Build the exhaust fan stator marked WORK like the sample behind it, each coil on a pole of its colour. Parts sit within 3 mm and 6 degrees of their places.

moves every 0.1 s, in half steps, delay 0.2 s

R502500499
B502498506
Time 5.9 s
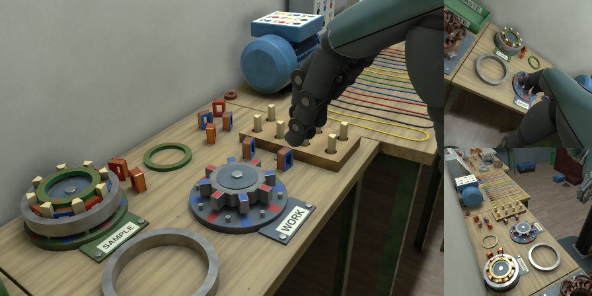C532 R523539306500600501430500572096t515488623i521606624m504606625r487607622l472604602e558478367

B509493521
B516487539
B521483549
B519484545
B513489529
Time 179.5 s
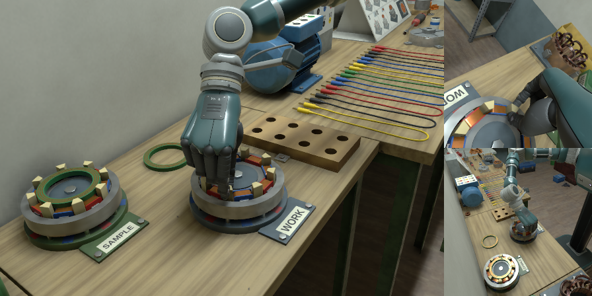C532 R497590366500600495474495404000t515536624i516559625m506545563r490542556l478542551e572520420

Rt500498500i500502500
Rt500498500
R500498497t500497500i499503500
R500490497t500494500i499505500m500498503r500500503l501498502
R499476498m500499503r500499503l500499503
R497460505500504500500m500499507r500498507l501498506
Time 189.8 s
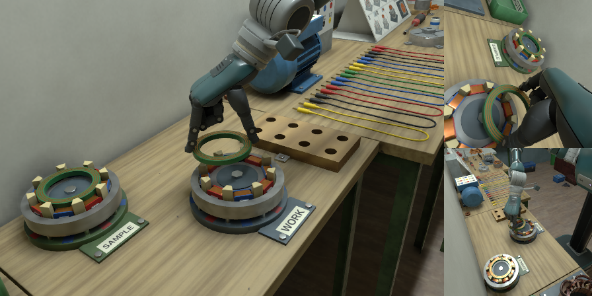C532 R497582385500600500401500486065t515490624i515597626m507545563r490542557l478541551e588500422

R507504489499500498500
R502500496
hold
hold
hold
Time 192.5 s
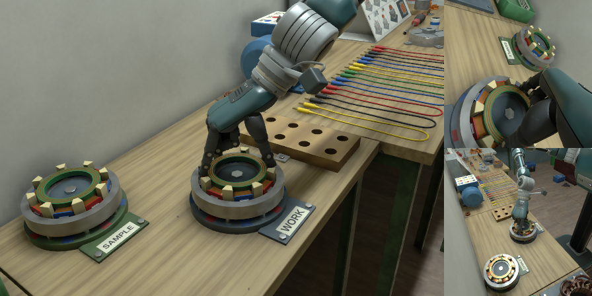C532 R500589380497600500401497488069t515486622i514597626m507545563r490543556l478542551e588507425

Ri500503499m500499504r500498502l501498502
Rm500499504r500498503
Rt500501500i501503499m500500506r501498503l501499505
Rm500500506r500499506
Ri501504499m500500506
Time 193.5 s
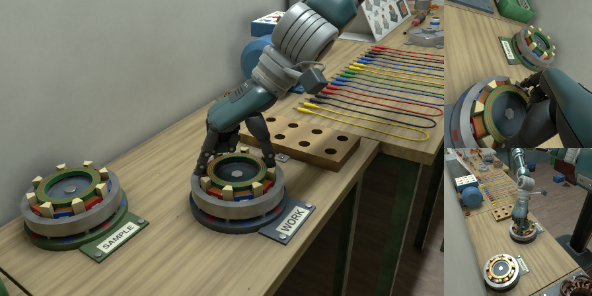C532 R500589380497600500401497488072t515487623i515605624m507543573r490540565l478539558e588507425

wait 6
R500496497
R502484496
R502466496
R502444496l501500501e516456495
R505430493r500500501e518448491
R518436484i500501500m500500501e522456493
R532450472e529472498
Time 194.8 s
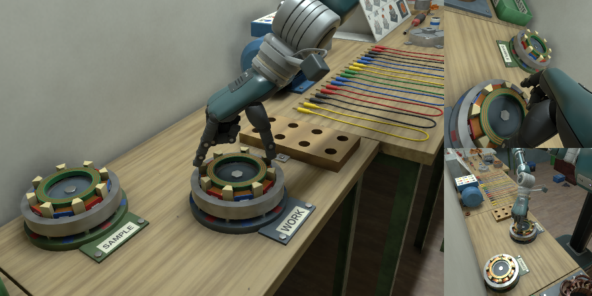C532 R500584380497600500401497488072t515487623i515605624m507543573r490540565l478539559e590503424

R550454460e536476500
R561448452e542472498
R569446445e545468495
R568448444e542468492
R557456453
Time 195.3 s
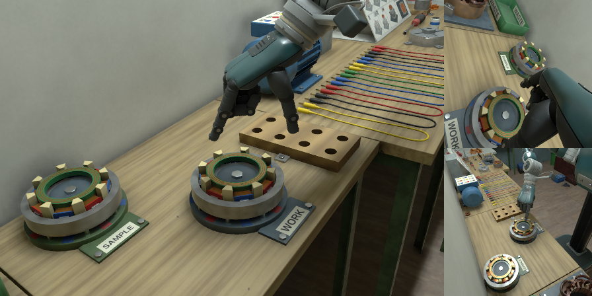C532 R509569373496600500401496488071t515487623i515604624m507543574r490540566l479539559e597494423

R541466465
R522482480
R510492490
hold
hold
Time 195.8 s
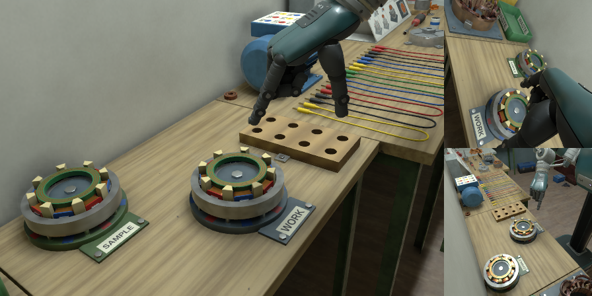C532 R522560363496600501401496488071t515487623i515604624m507543574r490540566l479539559e605488421

hold
hold
hold
hold
hold
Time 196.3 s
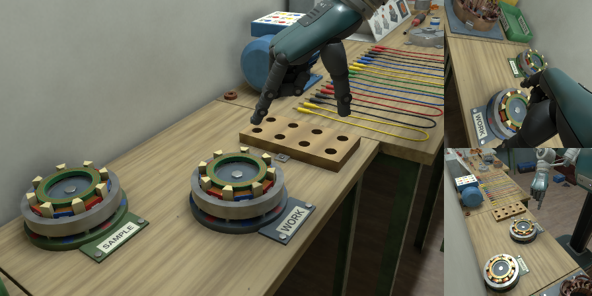C532 R522559363497600500401497488071t515487623i515604624m507543574r490540566l479539559e605488421

hold
hold
hold
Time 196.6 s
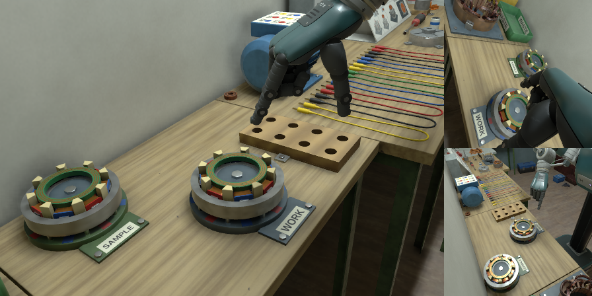C532 R522559363497600500401497488071t515487623i515604624m507543574r490540566l479539559e605488421

hold
hold
hold
hold
hold
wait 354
done
